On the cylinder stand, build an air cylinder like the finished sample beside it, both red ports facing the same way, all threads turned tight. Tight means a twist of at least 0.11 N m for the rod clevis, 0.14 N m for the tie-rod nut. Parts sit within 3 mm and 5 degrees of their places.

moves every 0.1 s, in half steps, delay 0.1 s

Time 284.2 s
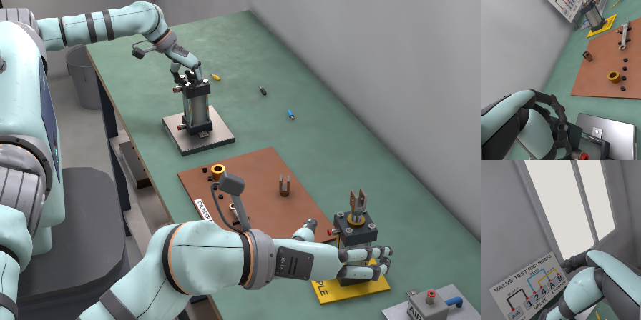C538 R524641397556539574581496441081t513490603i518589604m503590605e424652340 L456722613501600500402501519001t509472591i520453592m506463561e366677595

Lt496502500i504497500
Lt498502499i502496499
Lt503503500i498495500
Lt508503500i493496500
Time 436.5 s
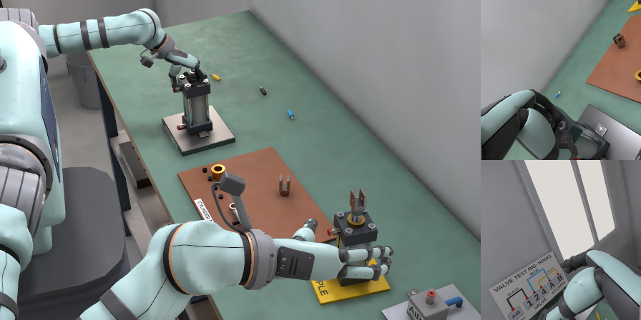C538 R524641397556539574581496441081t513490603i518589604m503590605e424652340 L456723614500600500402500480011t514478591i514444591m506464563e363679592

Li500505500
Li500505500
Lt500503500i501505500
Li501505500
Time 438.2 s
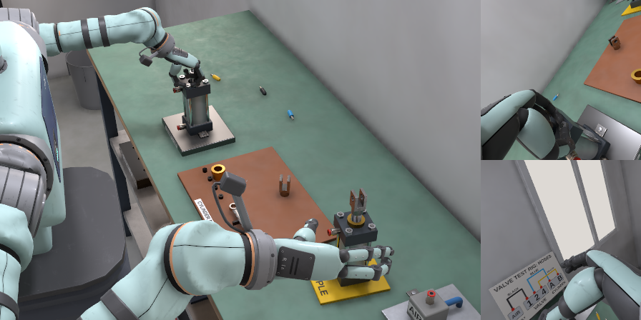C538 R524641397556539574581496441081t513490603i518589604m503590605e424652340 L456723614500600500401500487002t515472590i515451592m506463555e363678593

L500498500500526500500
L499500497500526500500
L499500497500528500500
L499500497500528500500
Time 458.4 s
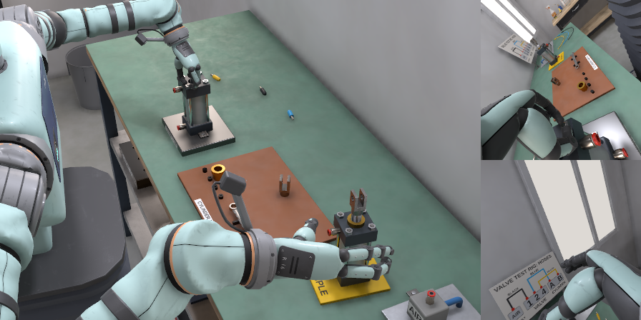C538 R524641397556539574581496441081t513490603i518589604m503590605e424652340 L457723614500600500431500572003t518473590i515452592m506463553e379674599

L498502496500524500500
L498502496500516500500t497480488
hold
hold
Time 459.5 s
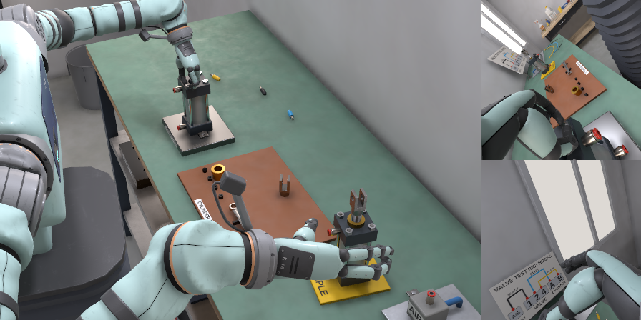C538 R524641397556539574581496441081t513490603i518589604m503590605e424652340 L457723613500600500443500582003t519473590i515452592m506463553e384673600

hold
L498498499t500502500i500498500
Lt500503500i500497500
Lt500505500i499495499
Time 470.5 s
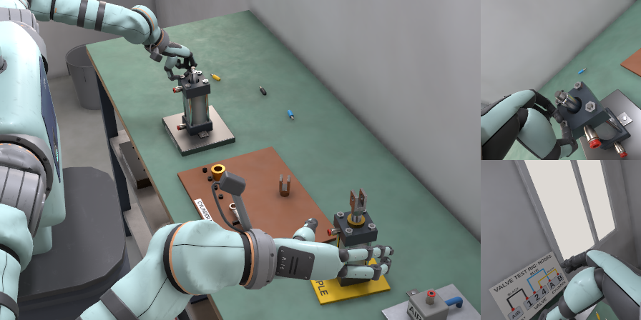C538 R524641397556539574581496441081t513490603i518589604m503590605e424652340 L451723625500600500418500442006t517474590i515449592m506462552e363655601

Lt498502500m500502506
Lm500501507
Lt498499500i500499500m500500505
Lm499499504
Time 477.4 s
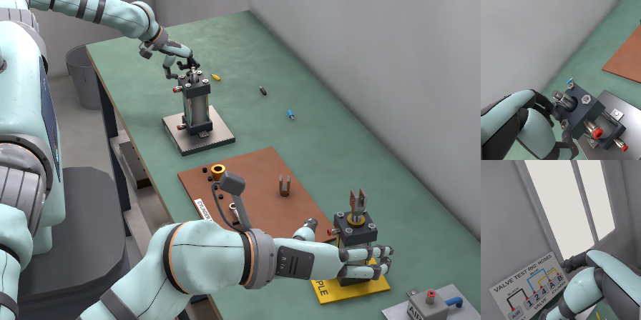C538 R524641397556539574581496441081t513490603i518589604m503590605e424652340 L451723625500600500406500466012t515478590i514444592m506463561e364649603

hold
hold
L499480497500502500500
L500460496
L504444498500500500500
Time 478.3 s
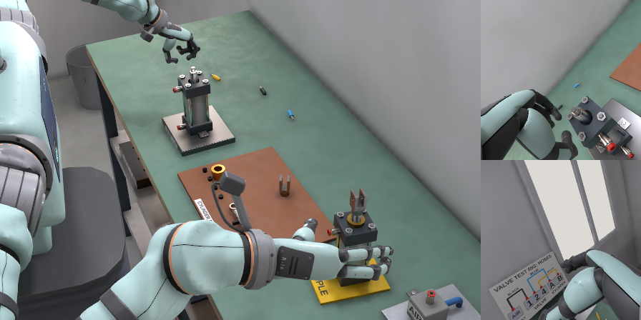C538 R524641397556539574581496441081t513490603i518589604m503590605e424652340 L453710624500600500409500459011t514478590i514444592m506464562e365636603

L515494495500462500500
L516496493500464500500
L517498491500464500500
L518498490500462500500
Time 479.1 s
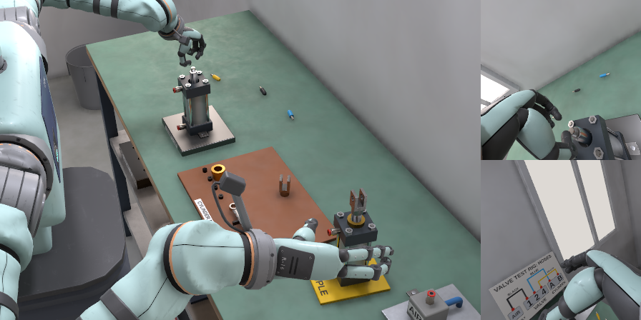C538 R524641397556539574581496441081t513490603i518589604m503590605e424652340 L460710621500600500446500416011t514478590i514444592m506464562e373650605

L517498491500462500500
L516500493500464500500
L513500494500464500500
L510500494502468501500
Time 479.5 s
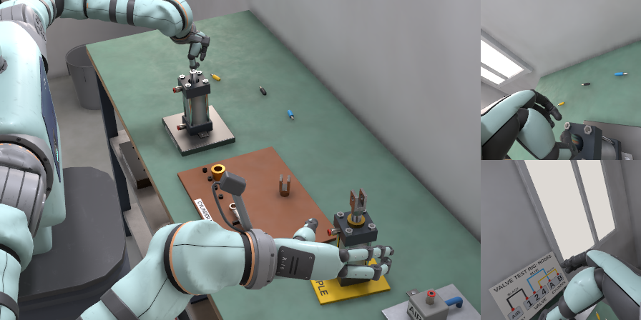C538 R524641397556539574581496441081t513490603i518589604m503590605e424652340 L463710620500600500469500405011t514478590i514444592m506464562e382657605

L507504495502474501500
L506516497500486500500
L505528496
L502536497
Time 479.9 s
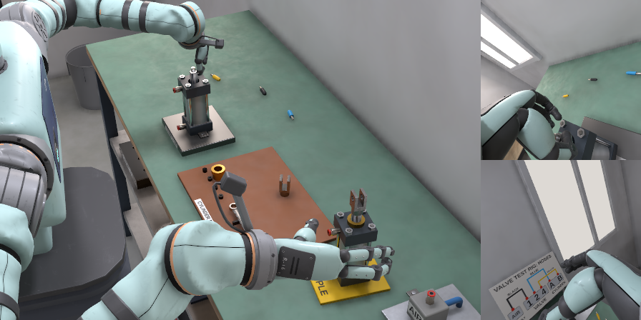C538 R524641397556539574581496441081t513490603i518589604m503590605e424652340 L466712618500600500487500401011t514478590i514444592m506464562e388663604

L500538500500500500500
L497534501
L498528499
L498514499
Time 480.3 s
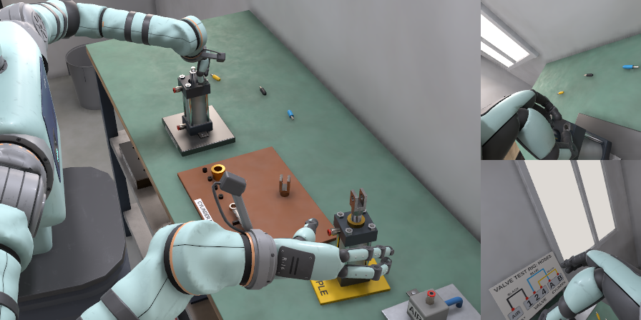C538 R524641397556539574581496441081t513490603i518589604m503590605e424652340 L466721618500600500487500401011t514478590i514444592m506464562e389667602

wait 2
L500498500
hold
Lt500497500i500503500
Lt500495500i500505500
hold
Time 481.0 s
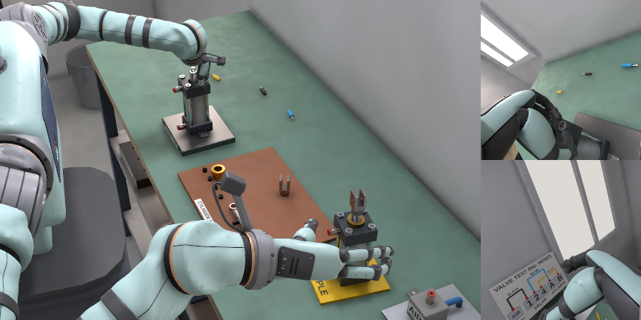C538 R524641397556539574581496441081t513490603i518589604m503590605e424652340 L466723618500600500487500401011t514477590i514444592m506464562e389669602

Li500505500
Li500505500
Lt500503500i501505500
Lt500502500i500501500
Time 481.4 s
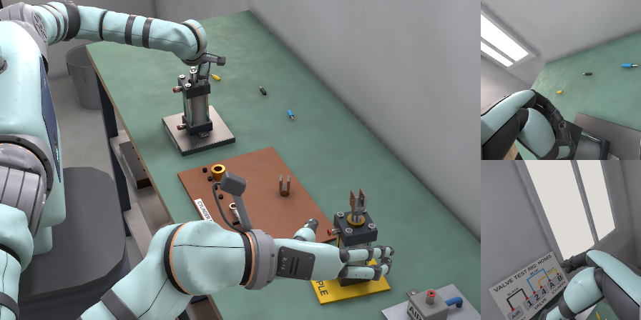C538 R524641397556539574581496441081t513490603i518589604m503590605e424652340 L466723618500600500487500401004t514473591i515450592m506464562e389669602

Lt501493496i502507495m500500499
Lt502484492i503514490m500500497
Lt503480488i504518486
Lt503481489m500500497
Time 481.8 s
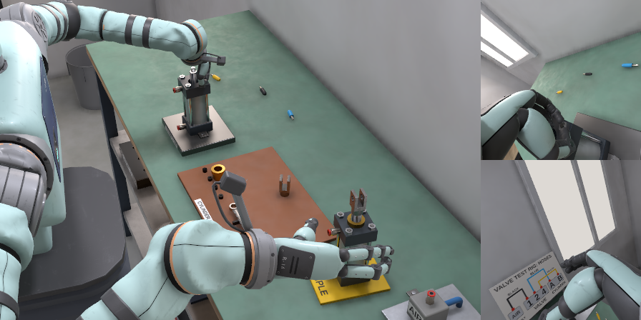C538 R524641397556539574581496441081t513490603i518589604m503590605e424652340 L466723618500600500487500401003t515473590i516451591m506464561e389669602

Lt503480488i504520486m500500497
L498496499
Lm500500497
hold
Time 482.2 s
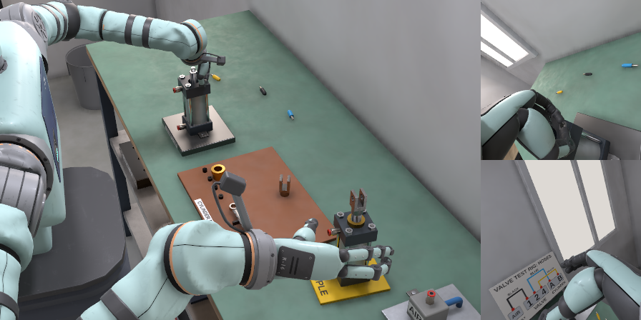C538 R524641397556539574581496441081t513490603i518589604m503590605e424652340 L466723618500600500487500401002t515472590i516451592m506464557e389669602

hold
Li504520484m500500498
hold
L498498499500504500500
L500498500500514500500m500499499
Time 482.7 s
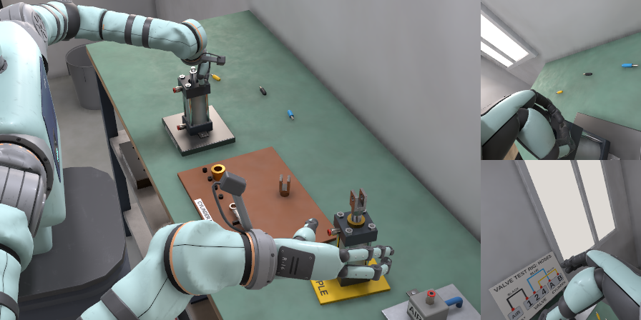C538 R524641397556539574581496441081t513490603i518589604m503590605e424652340 L466723618500600500487500401002t515472590i516451592m506464554e389669602

L500498500500522500500
L500498500500526500500
L500498500500526500500
L500498500500526500500
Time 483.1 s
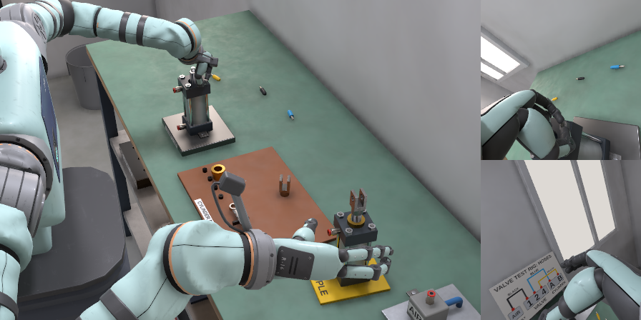C538 R524641397556539574581496441081t513490603i518589604m503590605e424652340 L466723618500600500473500404003t515472590i516451592m506463553e386666602

L500498500500526500500
L500498500500526500500
L500500500500526500500
L500500500500526500500
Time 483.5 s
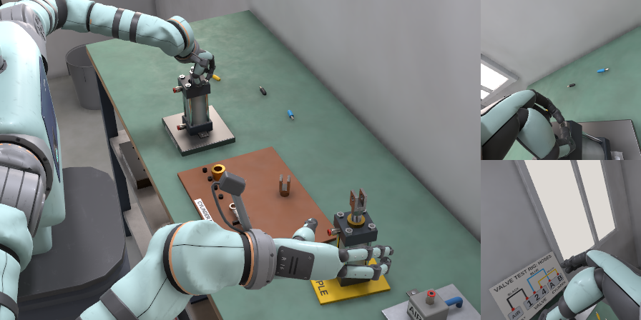C538 R524641397556539574581496441081t513490603i518589604m503590605e424652340 L466723618500600500451500413003t515472590i516451592m506463553e382663603

L500500500500526500500
L500500500500526500500
L500500500500526500500
L501500498500526500500
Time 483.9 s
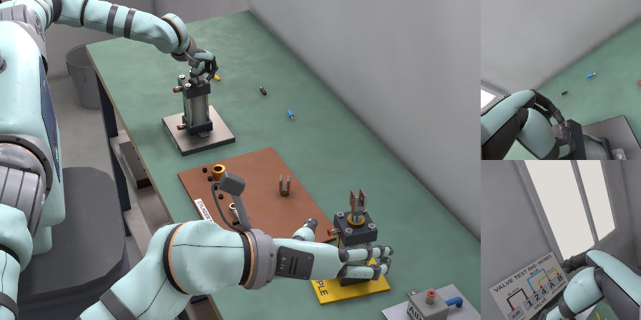C538 R524641397556539574581496441081t513490603i518589604m503590605e424652340 L466723619500600500435500424003t516472590i516451592m506463553e379660604

L501500498500526500500
L500500500500526500500
L500500500500522500500
hold
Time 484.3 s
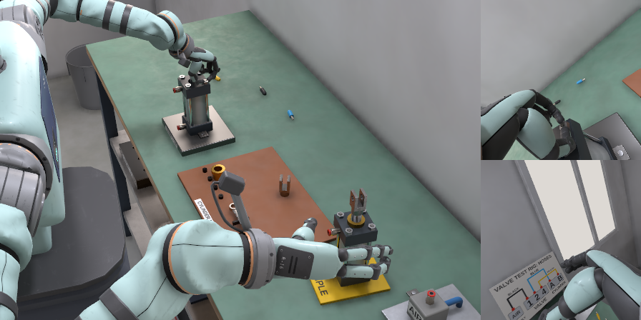C538 R524641397556539574581496441081t513490603i518589604m503590605e424652340 L467723619500600500422500437003t516472590i516451592m506463553e378656605

L501500498500502500500
hold
hold
L500498500
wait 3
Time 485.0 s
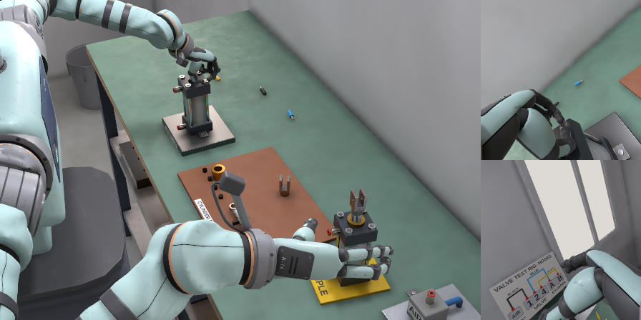C538 R524641397556539574581496441081t513490603i518589604m503590605e424652340 L467723619500600500419500441003t516472590i516451592m506463553e377655605

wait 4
Lt500484491i503517488
Lt500493497i501507496
Lt500501500i500499500
hold
Lt500502500i500498500
Lt500503500i500497500
Lt500506501i499494500m500500501
Lt499506500i499494500m500501505
Lt499502500m500500505
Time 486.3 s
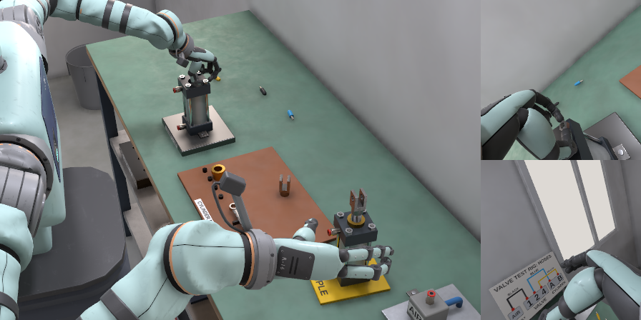C538 R524641397556539574581496441081t513490603i518589604m503590605e424652340 L467723619500600500419500441009t515476591i516448592m506463553e377656605

Li499498499m500500505
Lm499500505
Lt500499500
hold
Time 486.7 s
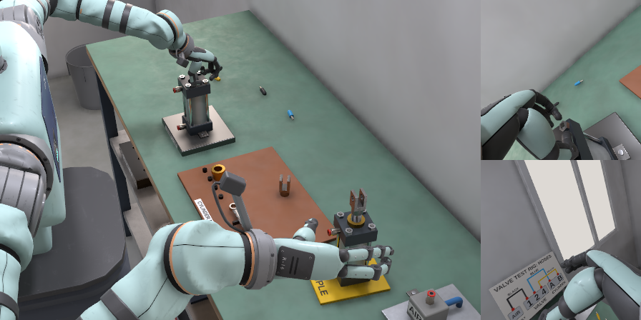C538 R524641397556539574581496441081t513490603i518589604m503590605e424652340 L467723619500600500419500441012t515478591i514443592m506463559e377656605

Lm500500501
hold
Lm500500501
L498498499500496500500
L498498499500488500500
L499498497500480500500
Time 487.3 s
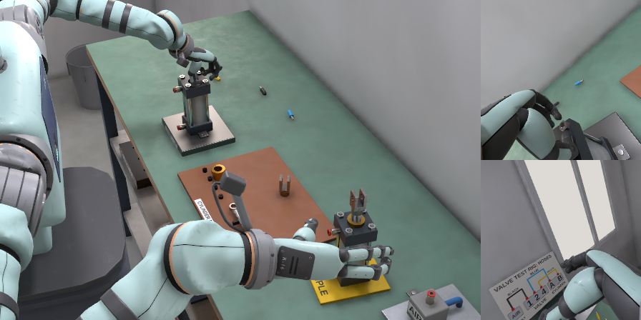C538 R524641397556539574581496441081t513490603i518589604m503590605e424652340 L467723619500600500420500440012t515478591i514443591m505464562e377656605

L499498497500472500500
L498498499500468500500
L498496499500466500500
L500496500500464500500
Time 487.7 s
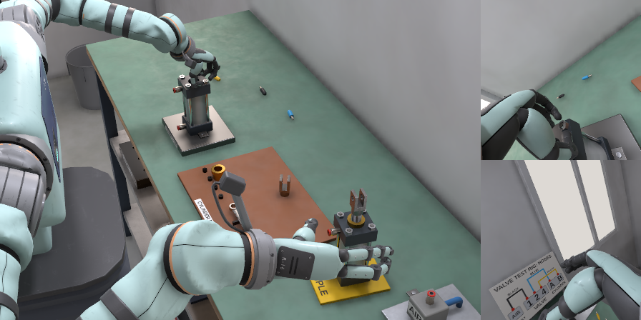C538 R524641397556539574581496441081t513490603i518589604m503590605e424652340 L466723618500600500434500425012t515478591i514443591m505464562e379659604

L500498500500464500500
L498498499502466501500
L498498499502466501500
L498498499500466500500
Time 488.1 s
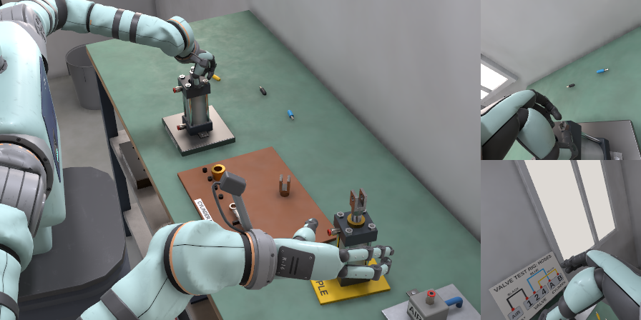C538 R524641397556539574581496441081t513490603i518589604m503590605e424652340 L466723618500600500456500410012t515478591i514443591m505464562e383664603

L498498499500466500500
L498496499500464500500
L498498499500464500500
L498498499500466500500
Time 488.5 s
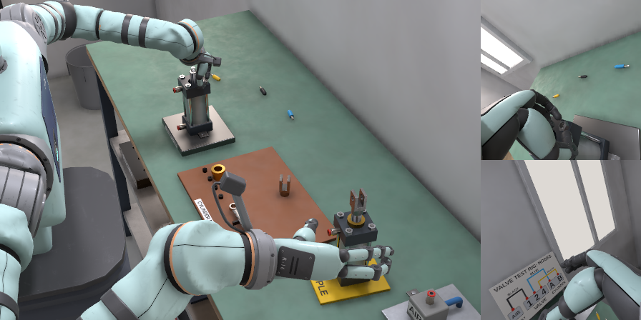C538 R524641397556539574581496441081t513490603i518589604m503590605e424652340 L466723618500600500482500402012t515478591i514443591m505464562e388669602

L497496501502470501500
L498496499502478501500i500501500
L498498499500484500500
hold
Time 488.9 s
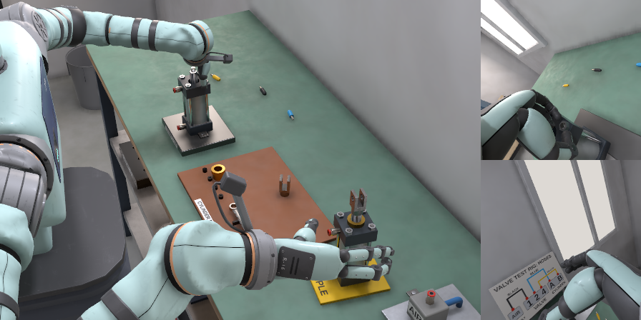C538 R524641397556539574581496441081t513490603i518589604m503590605e424652340 L466723618500600500505500400012t515478591i514443591m505464562e393672600

L497498501500498500500
hold
hold
L500496500t500498500i500502500
Lt500495500i501505501
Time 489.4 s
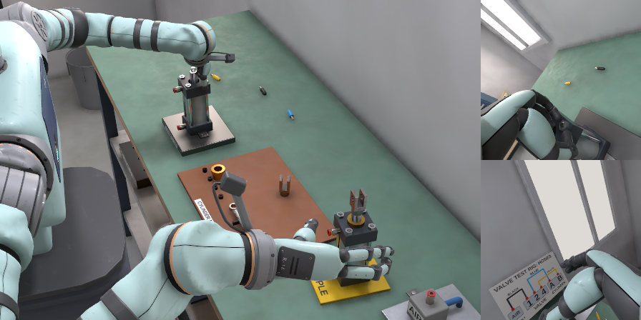C538 R524641397556539574581496441081t513490603i518589604m503590605e424652340 L466723618500600500509500400011t515478591i514444591m505464562e393673600

Li501505500
Li501505500
Li500505500
Lt500503500i500505500
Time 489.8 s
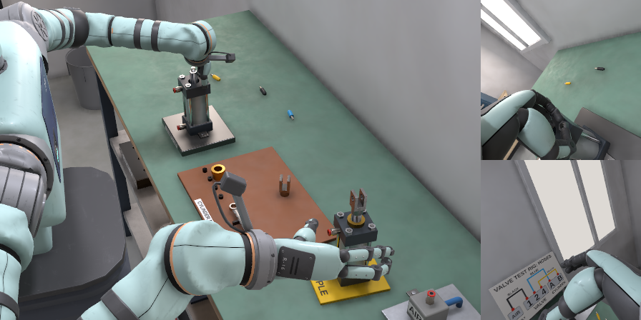C538 R524641397556539574581496441081t513490603i518589604m503590605e424652340 L466723618500600500509500400005t515474591i515449592m505464562e394673600

L497498501t500502499i500501499
Lt500494497i501507496m500500499
Lt502485492i503513491m500500497
Lt502480489i504518487
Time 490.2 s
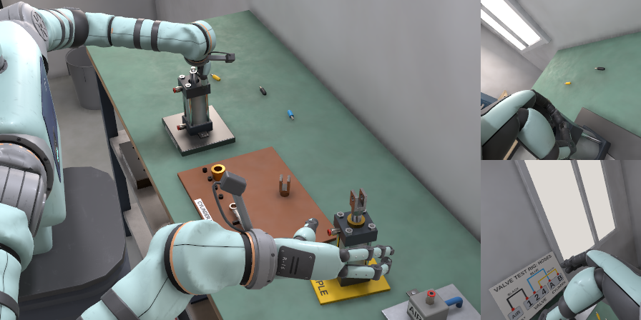C538 R524641397556539574581496441081t513490603i518589604m503590605e424652340 L466723618500600500509500400003t515474590i515452591m505464562e394673600

Lm500500497
Lt503479488i505519486m500500497
hold
Lm500500497
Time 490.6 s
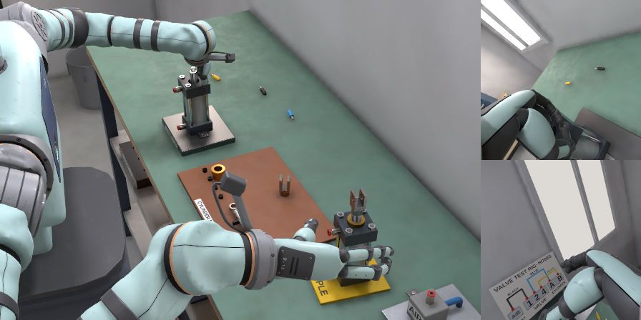C538 R524641397556539574581496441081t513490603i518589604m503590605e424652340 L466723618500600500509500400003t515473590i516451591m505464558e394673600

hold
hold
L498498499500510500500i505520485m500500498
L500498500500520500500
L500498500500526500500
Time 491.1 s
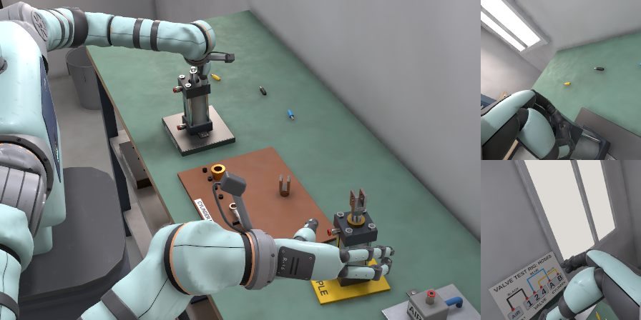C538 R524641397555539574581496441081t513490603i518589604m503590605e424652340 L466723618500600500505500400002t515472590i515451592m505464555e393672600

L500500500500526500500m500499499
L500500500500526500500
L500500500500526500500
L500500500500526500500
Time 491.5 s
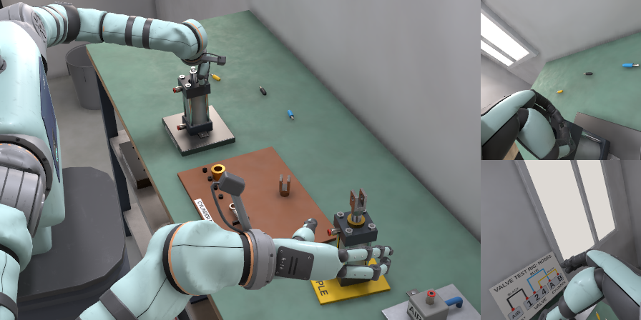C538 R524641397556539574581496441081t513490603i518589604m503590605e424652340 L466723618500600500486500401003t515473591i515451592m505463554e389670601

L500500500500526500500
L500500500500526500500
L500500500500526500500
L500500500500526500500
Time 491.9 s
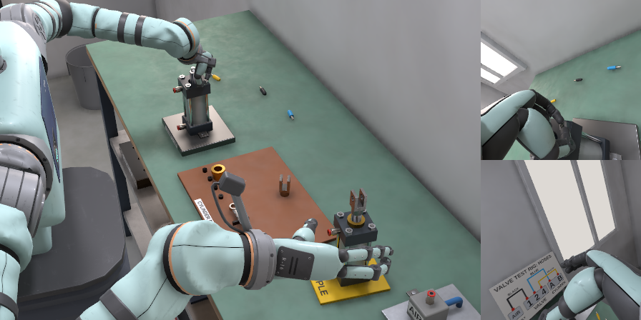C538 R524641397556539574581496441081t513490603i518589604m503590605e424652340 L466723618500600500466500406003t515473591i515452592m505463553e385667602

L500500500500526500500
L500500500500526500500
L500500500500526500500
L500500500500526500500
